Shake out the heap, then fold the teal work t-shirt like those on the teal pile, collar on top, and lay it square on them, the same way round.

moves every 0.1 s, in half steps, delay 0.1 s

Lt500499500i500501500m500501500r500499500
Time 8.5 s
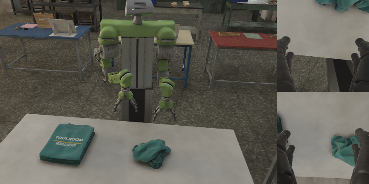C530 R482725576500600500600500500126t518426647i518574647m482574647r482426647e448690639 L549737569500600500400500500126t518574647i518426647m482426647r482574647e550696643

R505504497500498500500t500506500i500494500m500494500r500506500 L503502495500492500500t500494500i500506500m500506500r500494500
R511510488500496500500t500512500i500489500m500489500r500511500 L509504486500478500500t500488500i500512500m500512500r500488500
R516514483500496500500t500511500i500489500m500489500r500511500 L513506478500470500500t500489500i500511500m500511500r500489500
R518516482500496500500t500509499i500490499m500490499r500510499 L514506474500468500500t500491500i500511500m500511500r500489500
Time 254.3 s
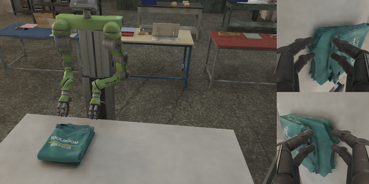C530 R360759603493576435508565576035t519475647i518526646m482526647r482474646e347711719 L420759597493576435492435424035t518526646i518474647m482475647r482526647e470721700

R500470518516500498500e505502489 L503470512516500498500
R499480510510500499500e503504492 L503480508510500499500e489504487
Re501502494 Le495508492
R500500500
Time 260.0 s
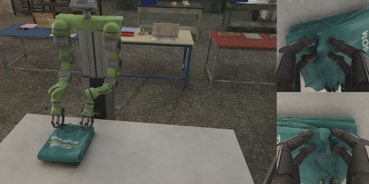C530 R360761575498598479510521597032t518476647i518524647m482524647r482476646e356710665 L410765572485591461468458415022t518518647i518481647m482481647r482519647e448724666

Rt500505500i500495500m500495500r500505500 L500500500t500494500i500505500m500505500r500495500
Rt500505500i500495500m500495500 L500502500t500494500i500505500m500505500r500495500
R502500500t500505500i500495500m500495500r500505500 Lt500494500i500506500m500505500r500495500
R502502500t500505500i500495500m500495500r500505500 L500500502t500494500i500506500m500505500r500495500
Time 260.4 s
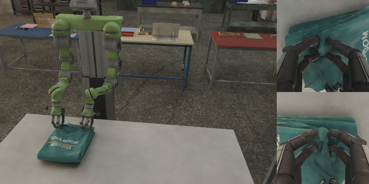C530 R360762575498598479510521597020t519482647i518519647m482519647r482481646e356711665 L410765572485591461468458415009t518511647i518486647m482486647r482513647e448724666

Rt500505500i500495500m500495500 L500500502t500494500i500506500m500506500r500495500
R500500502t500505500i500495500m500495500r500505500 L500502502t500494500i500506500m500506500r500495500
R500500502t500505500i500495500m500495500r500505500 Lt500493499i500507499m500506499r500494499
Rt500505500i500495500m500495500r500505500 Li500508498m500507499r500494499
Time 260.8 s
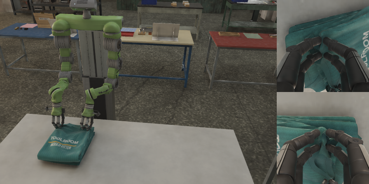C530 R361762575498598479510521597008t519489647i518513647m482513647r482486647e356711664 L410766572485591461468458415000t518506648i518490648m482491647r482509647e448724666

Rt500505500i500495500m500494500r500505500 Lt500496498i500504498m500507499r500493499
Rt500505500i500495500m500494500r500505500 Lm500507499r500493499
Rt500505500i500494500m500494500r500505500 Lt500494498i500506498m500505498r500495498
Rt500506499i500493499m500493499r500506499 Lt500481491i500525488m500523487r500477487
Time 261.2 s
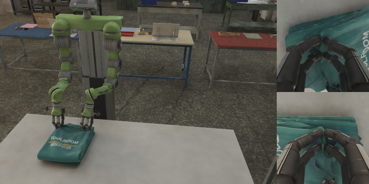C530 R361762575498598479510521597001t519493647i518510648m482508648r482490647e356711664 L410766572485591461468458415000t518506648i518489648m482493649r482508649e448724666

Rt500507499i500494499m500492499r500508499 Lt500469480i500541472m500540470r500461471
Rt500503498i500496498 Lt500462471i500551458m500548457r500452458
Rt500517491i500476487m500477487r500523488
Rt500530481i500458472m500459471r500540472 Lm500544461r500453460
Rt500539472i500448457m500450455r500550456 Lr500455461
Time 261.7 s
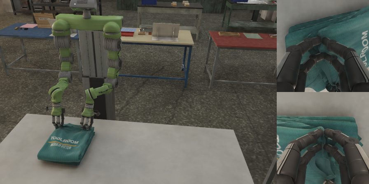C530 R360762575498598479510521597000t519494648i518510648m482507649r482491649e356711664 L410766572485591461468458415000t518503647i518490648m482498645r482505646e448724666

Lt501464473
Rr500549458
hold
hold
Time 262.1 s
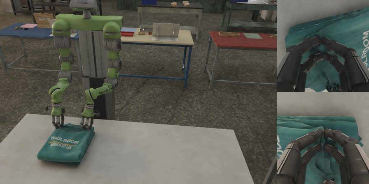C530 R361762575498598479510521597000t519494648i518509648m482506648r482492648e356711664 L410766572485591461468458415000t518503647i518489648m482497645r482506647e448724666

R503492506498500500500 L500490504498500500500
R503486510494500501500 L503484506496498500500
R503484510492500501500 L503482508494496503500i500551457
R503484510492500501500 L503482508
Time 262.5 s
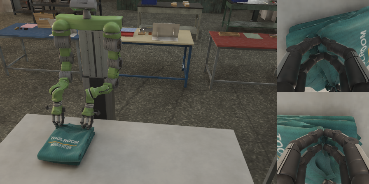C530 R361761576498597476510524597000t519494648i518509648m482506648r482492648e356711666 L411764572485590459469456416000t519502646i518489648m482497645r482506647e449724667

R503484510492502501500 L503482508496498502500
R503486510492502501500 L503482506496498502500
R501490506
R500496504 L502496504498498500500
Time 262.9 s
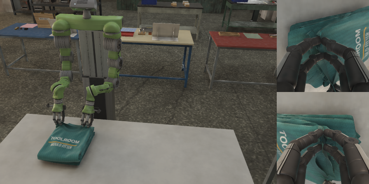C530 R361758577497596471511529595000t519494648i518509648m482506648r482491648e356712671 L411760573484588456471453417000t519502646i518489648m482497645r482506647e450724669

hold
L500500502500500500500
hold
L500498502
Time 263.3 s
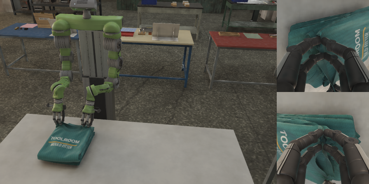C530 R361758577497596471511529595000t519494648i518509648m482506648r482491648e356712671 L411760573484588456471453417000t519502646i518489648m482497645r482506647e450724670

hold
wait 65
R501488506494498501500 L500486504496500500500
R503476510488496501500 L503474506492498503500
R503474512486494502500 L503470508492498503500
